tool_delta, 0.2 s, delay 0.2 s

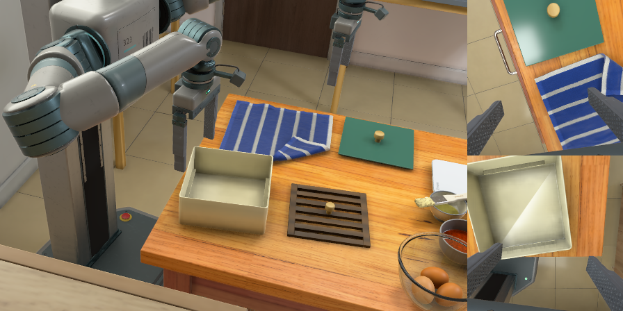R -34 735 1022, 0 100 0, -40 0 -91, 128. L 349 742 1448, 0 100 0, -40 0 -91, 128. Base. Camera 917, 4 59 81, 100 -7 0

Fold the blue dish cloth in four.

R500500500500500500500 L491525519500500484477 B500500500
